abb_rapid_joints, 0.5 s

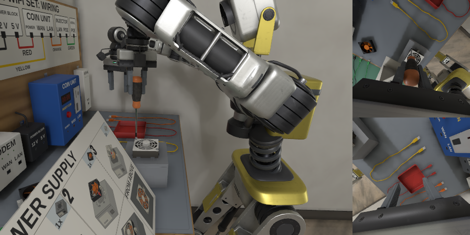R joints 104 54 -91 90 -82 100 -33, 475 -296 234, 0 0 -100, 94 -34 0, 59. L joints 122 3 -97 87 -59 88 13, 366 -63 285, 1 1 -100, -93 -36 -1, 29. Torso joints 388. Base. Camera 263 622 447, -4 -94 -34, -100 2 6
T_ROB_R: MoveAbsJ [103.9,53.6,-90.7,89.9,-81.7,100.4,-33.0], vmax, fine, tool0;
T_ROB_R: g_MoveTo 59.5;
T_ROB_L: MoveAbsJ [121.6,2.8,-96.7,87.0,-58.6,88.1,12.7], vmax, fine, tool0;
T_ROB_L: g_MoveTo 28.8;
Set_torso [388.0];
Set_base [0.0,0.0,0.0];

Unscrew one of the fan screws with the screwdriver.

T_ROB_R: MoveAbsJ [103.8,53.6,-90.8,89.9,-81.7,100.4,-33.0], vmax, fine, tool0;
T_ROB_L: MoveAbsJ [113.8,3.5,-88.0,87.4,-66.9,94.6,-52.6], vmax, fine, tool0;
T_ROB_L: g_MoveTo 0.1;
